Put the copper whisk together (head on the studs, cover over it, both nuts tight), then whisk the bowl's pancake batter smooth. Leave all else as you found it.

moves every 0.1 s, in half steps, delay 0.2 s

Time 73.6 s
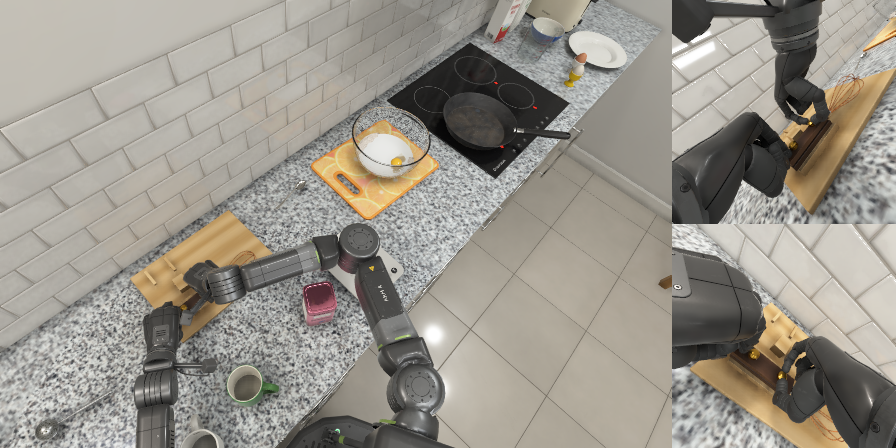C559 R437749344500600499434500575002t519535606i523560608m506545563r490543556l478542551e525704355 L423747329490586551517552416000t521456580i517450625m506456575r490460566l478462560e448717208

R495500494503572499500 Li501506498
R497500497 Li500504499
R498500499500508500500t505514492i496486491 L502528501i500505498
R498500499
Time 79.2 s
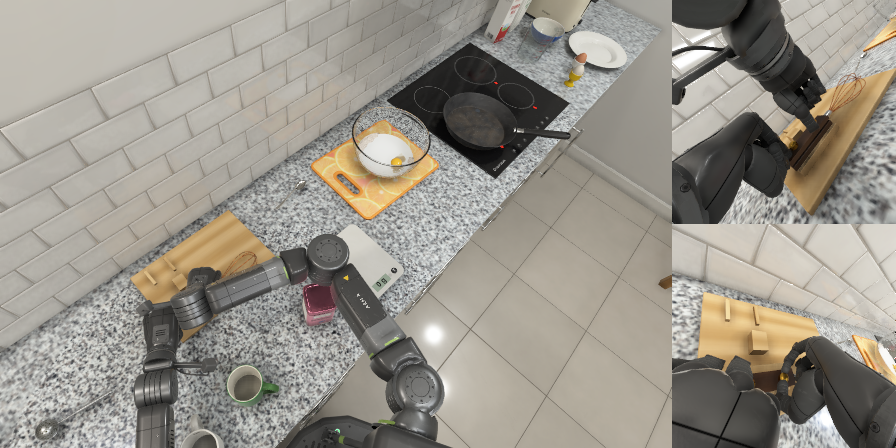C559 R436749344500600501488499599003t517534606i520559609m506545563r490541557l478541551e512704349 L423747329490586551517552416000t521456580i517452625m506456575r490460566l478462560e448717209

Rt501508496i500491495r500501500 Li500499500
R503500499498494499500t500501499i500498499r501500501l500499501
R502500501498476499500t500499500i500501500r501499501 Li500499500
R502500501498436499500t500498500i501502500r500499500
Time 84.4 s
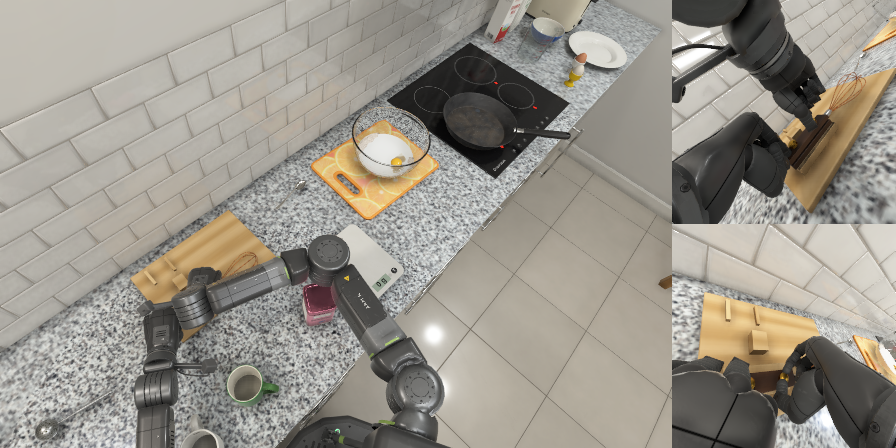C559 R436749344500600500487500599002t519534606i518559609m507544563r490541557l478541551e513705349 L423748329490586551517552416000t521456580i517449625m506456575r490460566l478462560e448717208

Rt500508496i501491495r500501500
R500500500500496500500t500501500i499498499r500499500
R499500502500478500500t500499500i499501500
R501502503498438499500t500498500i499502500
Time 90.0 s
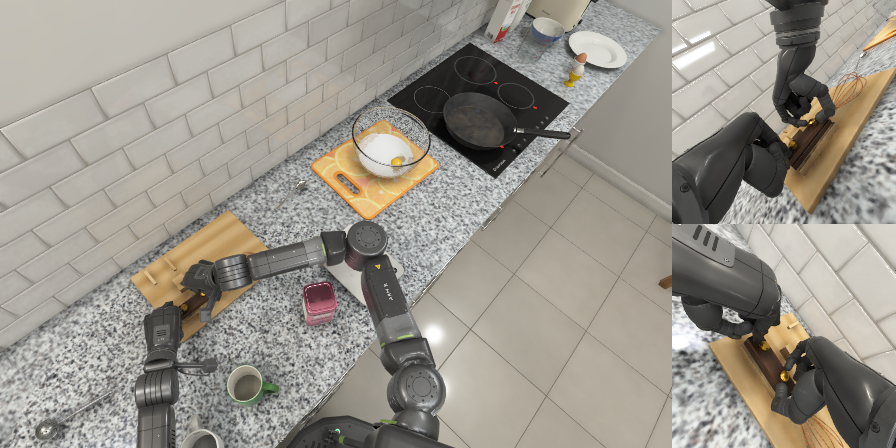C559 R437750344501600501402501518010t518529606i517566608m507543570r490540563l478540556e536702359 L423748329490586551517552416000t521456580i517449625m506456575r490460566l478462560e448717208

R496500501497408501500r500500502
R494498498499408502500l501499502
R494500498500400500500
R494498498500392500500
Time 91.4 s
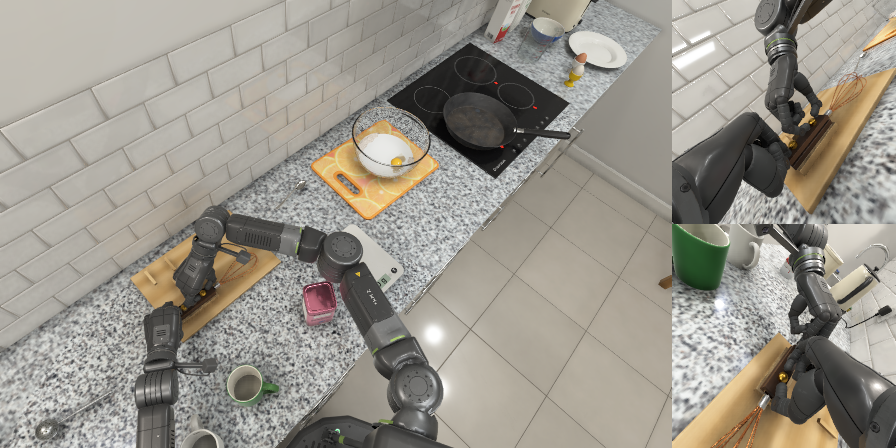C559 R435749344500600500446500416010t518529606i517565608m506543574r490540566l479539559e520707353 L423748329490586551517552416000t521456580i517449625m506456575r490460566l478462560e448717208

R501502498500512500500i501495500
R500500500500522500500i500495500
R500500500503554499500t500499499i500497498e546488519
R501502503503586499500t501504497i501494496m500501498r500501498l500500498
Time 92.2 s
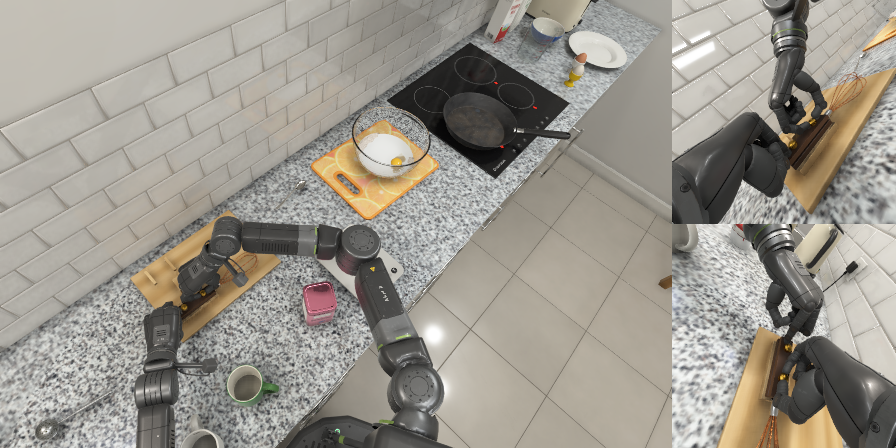C559 R436750344501600500408501461002t518534605i519560607m506543571r490540564l479539557e534705358 L423748329490586551517552416000t521456580i517449625m506456575r490460566l478462560e448717208

R502502501500596500500i501491496m500500498l500501498
R502502501500602500500t501506497m500501498r500501498
R502502501500610500500t501507497i502490495
R503502499500614500500m500501498l500500499
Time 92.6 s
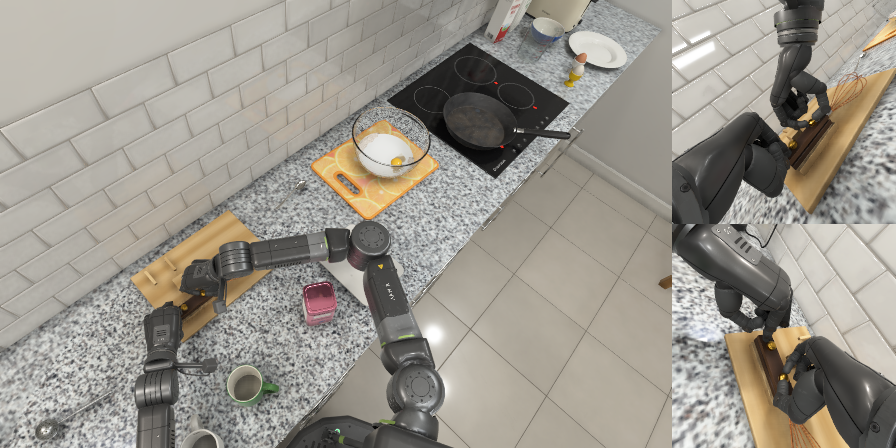C559 R436749344500600500403500523002t517534606i518559608m506543568r490540561l479540555e535703358 L423748329490586551517552416000t521456580i517449625m506456575r490460566l478462560e448717208

R501502498501618498500t500508496i502489494r499501498 Li500499500
R501502498501620498500t501509496m500500498l500501499e407496462
R501500498503614499500t501509495i503488493l500501499
R501500498503580499500
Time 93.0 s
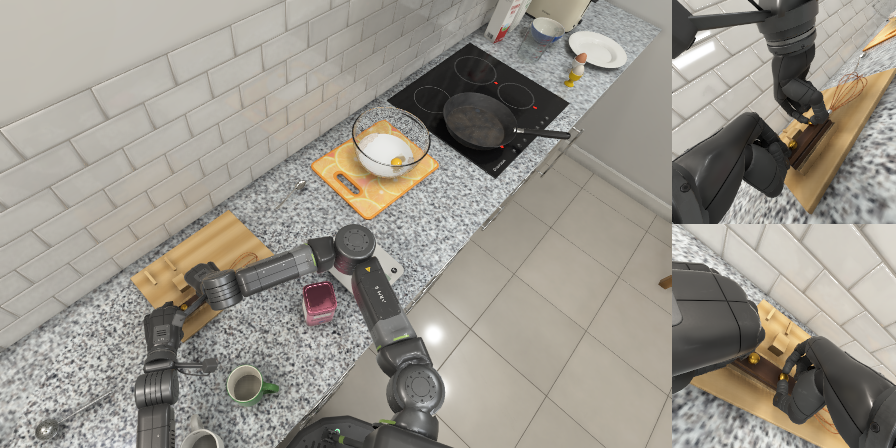C559 R436749344500600499445501583003t517534606i518559608m506545566r490541559l478540554e521703353 L423748329490586551517552416000t521456580i517449625m506456575r490460566l478462560e448717209

R501500498503538499500t501511495i502487493m500500499r500501499l501500499
R501500498501510498500
Rt501513494i499486492m500500499r500501498l500500499
hold
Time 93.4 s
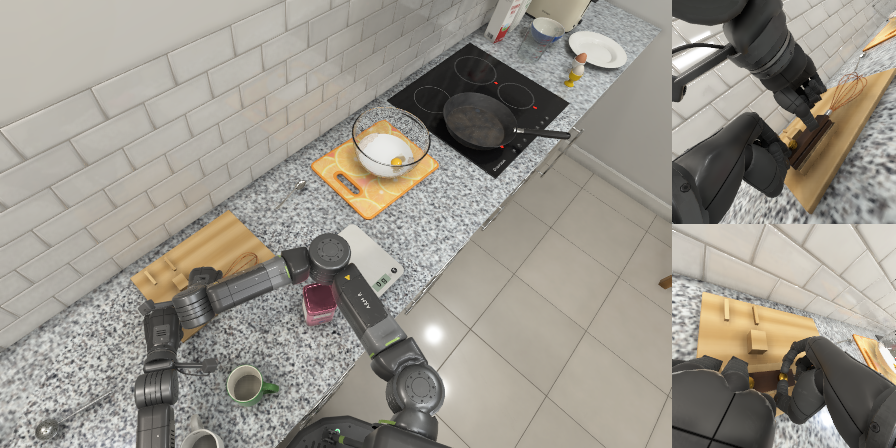C559 R437749344499600500487500599002t518534606i522559608m506545565r490542558l478541552e513703349 L423748329490586551517552416000t521456580i517449625m506456575r490460566l478462560e448717208

R499502497500498500500t501508496i499491495r500500499
R501502498500496500500t500500499i500499499r500500501
R500502500500474500500t500499500i501500500l501500501
R500502500501434498500t500498500i501501500r500500501
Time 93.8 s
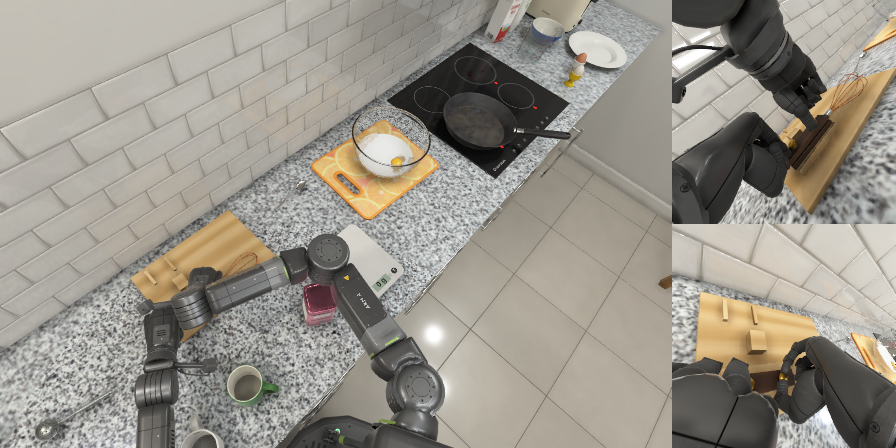C559 R436749344500600500487500599002t518534606i521559609m506545564r490543556l478541552e513703349 L423748329490586551517552416000t521456580i517449625m506456575r490460566l478462560e448717208

R499500502500398500500t500496501i501502500e585496542
R499500502498382499500t500496500i501503500
R499498504500380500500t500497500i501505500m500500501
R497498501500386500500e572498523
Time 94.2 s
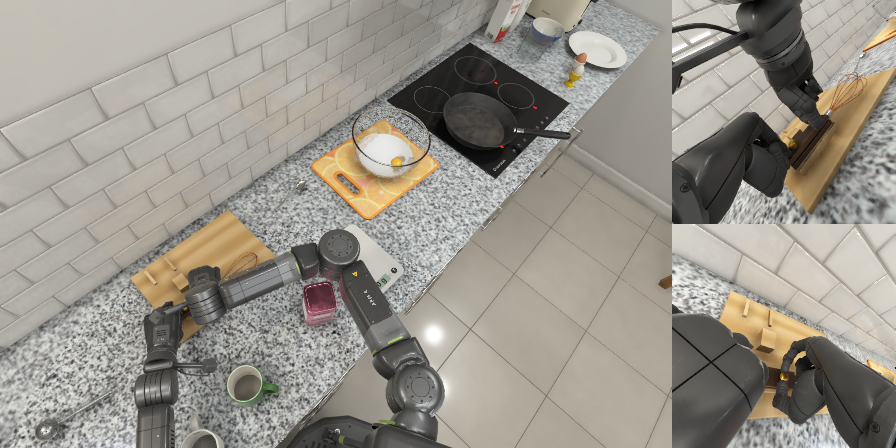C559 R436750344500600500444500583006t518531606i522561608m506544564r490542558l479541553e525703355 L423748329490586551517552416000t521456580i517449625m506456575r490460566l478462560e448717208

R496498501499392502500i498502500m500499505r500498503l500498502
R496498501499400502500i497501499m500500506r500498504l500498503e533494508
R495498503499404502500m500500506r500499502l500499502
R493498502499406502500i498500499m500500505r500500502l500500502
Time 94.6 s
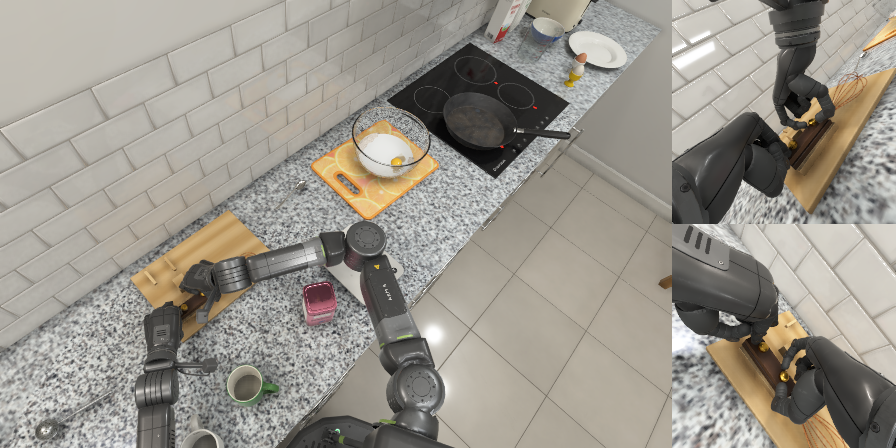C559 R436750344501600500403501523010t518529606i522565608m506544567r490541559l478540554e536703359 L423748329490586551517552416000t521456580i517449625m506456575r490460566l478462560e448717208

R494498500497408501500i498500500r500500502
R494500498500406500500l500500502
R494498498500398500500i499500500m500500501r500500502 Li500500499
R497500497500394500500r500500502l501500502
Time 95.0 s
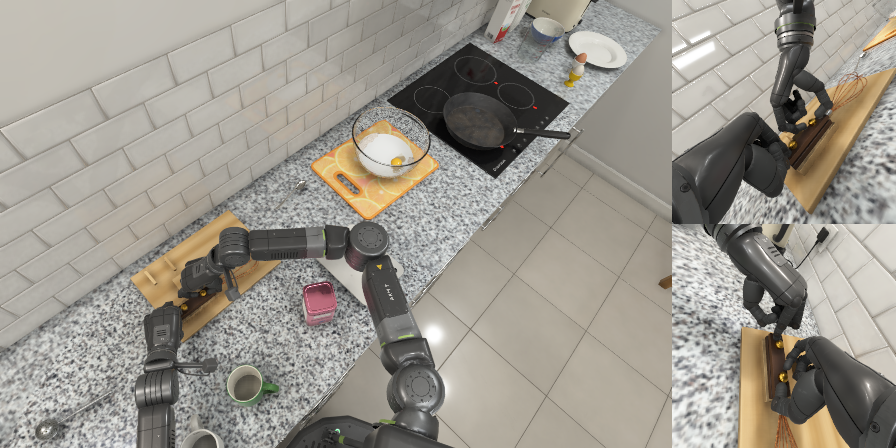C559 R436749344500600500407500462010t518529606i519566608m506544573r490541562l478540556e532705358 L423748329490586551517552416000t521456580i517449625m506456575r490460566l478462560e448717208

R497498497497420501500r500500502
R499500497499458502500r500500502l501500502
hold
R500500500
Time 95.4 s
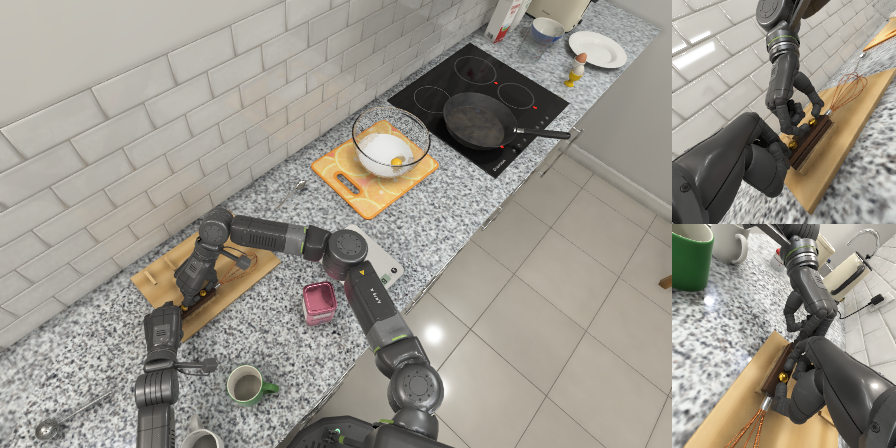C559 R435749344500600499444499417010t518529606i518565608m506544574r490541565l479539559e521707353 L423748329490586551517552416000t521456580i517449625m506456575r490460566l478462560e448717208

hold
Li499499500
hold
Rt500504500i500496500
R501500498500506500500t500505500i500495500
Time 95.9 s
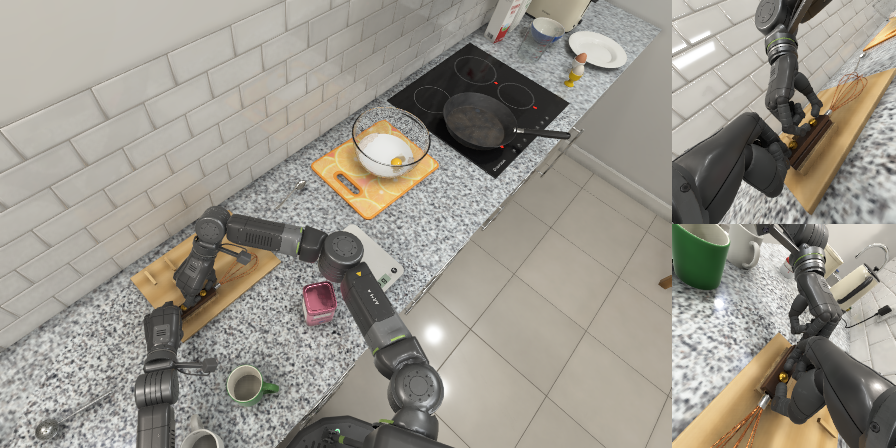C559 R435749344499600500446500416010t518529606i518565608m506544574r490541566l479539560e520707353 L423748329490586551517552416000t521456580i517449625m506456575r490460566l478462560e448717208

R501500498500510500500i500495500
R501500498501514498500i501495500
R498500499501526498500t500499500i501495500
R499500502501560498500i500499499
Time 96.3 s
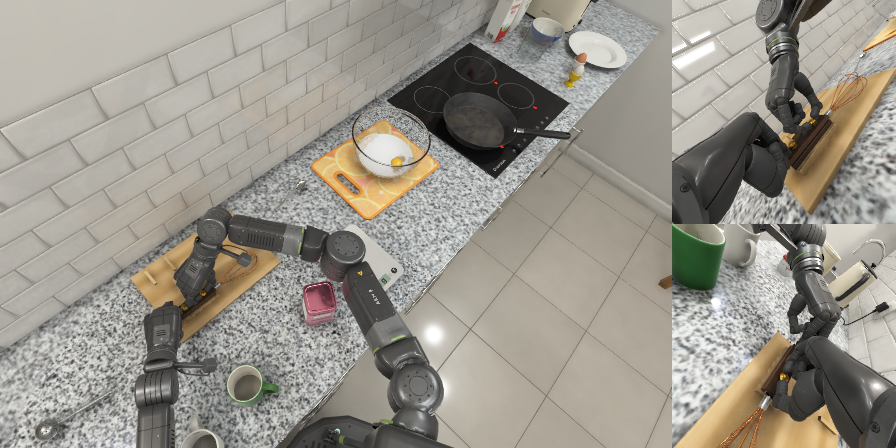C559 R436749344500600500441500419003t518533606i518560608m506544574r490541566l479539560e522707354 L423748329490586551517552416000t521456580i517449625m506456575r490460566l478462560e448717208

R501502503500590500500t500502498i500498498m500500499r500500499l500500499
R504500501499602502500t501504498i501496498m500500497r500500497l500500498e568480524
R502500501499598502500t501505498i501494498l500500497
R500500500499596502500i501493497m500500497r500500497
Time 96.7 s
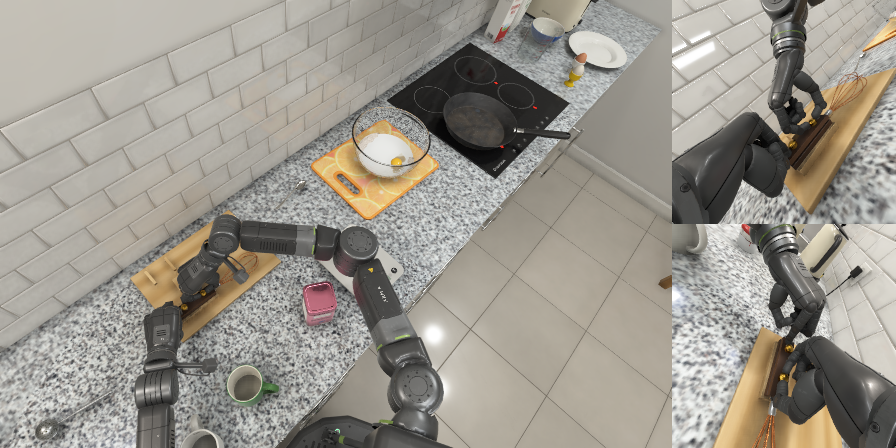C559 R436750344501600500410501457003t517533606i518560608m506544573r490541565l479539559e533706358 L423748329490586551517552416000t521456580i517449625m506456575r490460566l478462560e448717208

R501500498500594500500t501505498i501492496m500500497l500501498
R501500498500598500500m500500497r500501498l500501498
R501502498500604500500t501506498i502491496r500501498
R501502498500610500500t501507497i502490495m500500498r500501498l501500499
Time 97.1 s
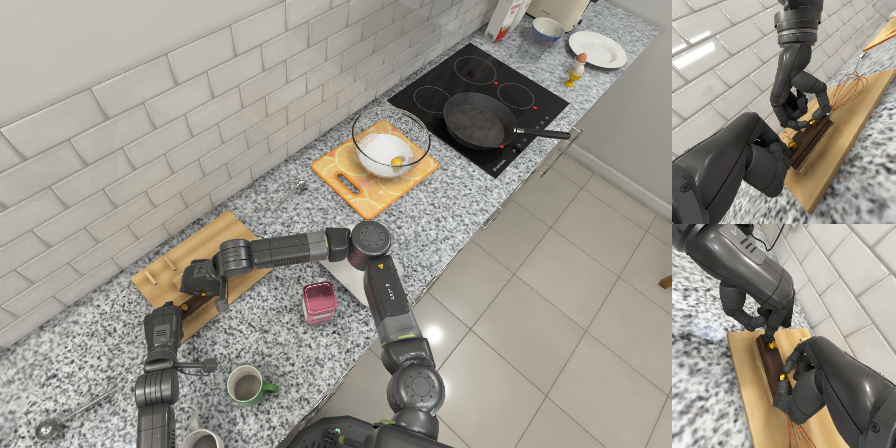C559 R436749344500600500402500519003t517534606i518560608m506544569r490541562l478540556e536703359 L423748329490586551517552416000t521456580i517449625m506456575r490460566l478462560e448717208

R501502498503614499500
R501502498503616499500t501508496i501489494r500500499l500500499
R499500497501620498500
R501500498501610498500t501509496i502488494m500501498r500501498l500501498e411500457
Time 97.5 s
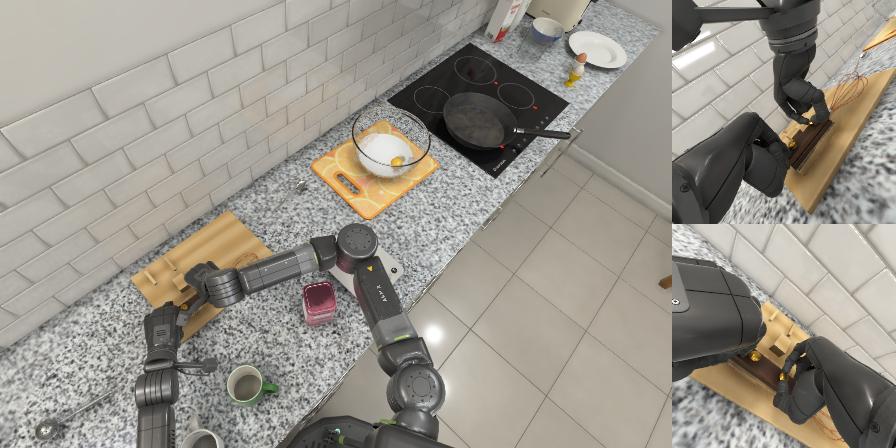C559 R436749344499600500440500580003t517533606i518560608m507544567r490542560l479540554e525703355 L423748329490586551517552416000t521456580i517449625m506456575r490460566l478462560e448717209

R501500498501572498500t501510495i502488493
hold
Rt502511494i503487492m500500499r499500499
R501500498501500498500
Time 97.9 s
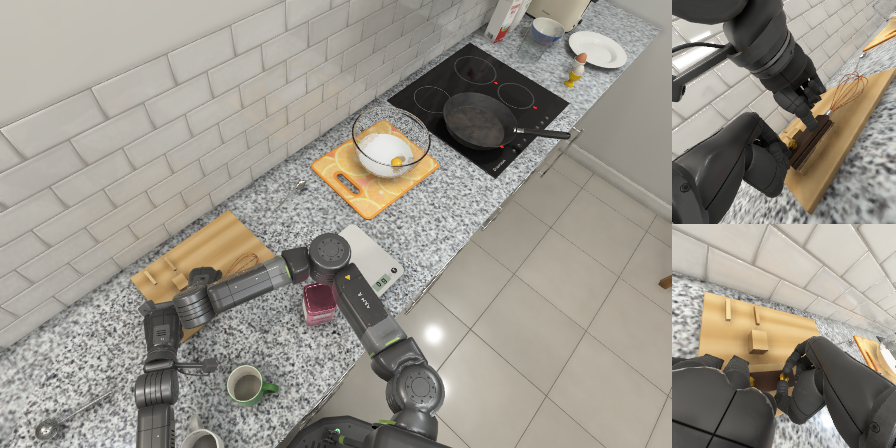C559 R436749344500600500487500599003t517533606i518559608m507545565r490542558l478541553e513703349 L423748329490586551517552416000t521456580i517449625m506456575r490460566l478462560e448717209

Rt501513493i503486491m500500499r500500499l500500499
Rt501512494m500500499r500501499
R499500497500498500500t501506497i500493496
R501500498500494500500t501500500i502499500m500500501r500500501l500500501
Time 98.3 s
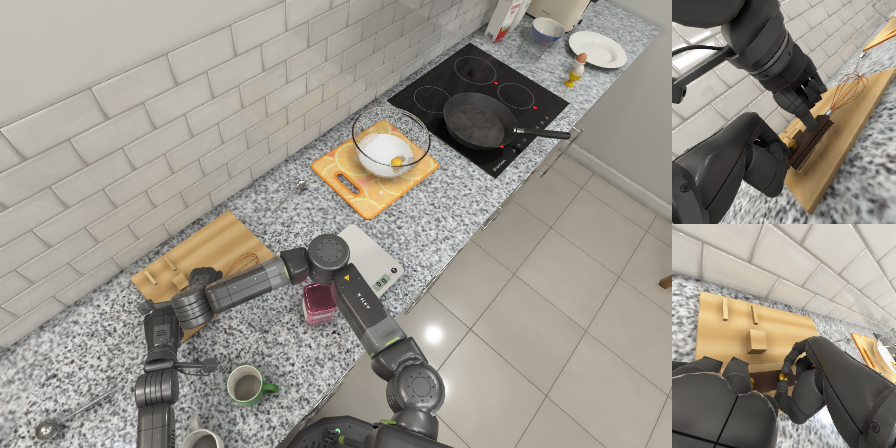C559 R436749344500600500487500599003t518533606i518559608m507545564r490542557l478541552e512703349 L423748329490586551517552416000t521456580i517449625m506456575r490460566l478462560e448717208

R500500500500466500500t500499500i502501500m500500501
R497502501500426500500t499498500i501502500
R499500502500394500500t500497500i501503500
R499500502500382500500t500496500i501503500e593496538
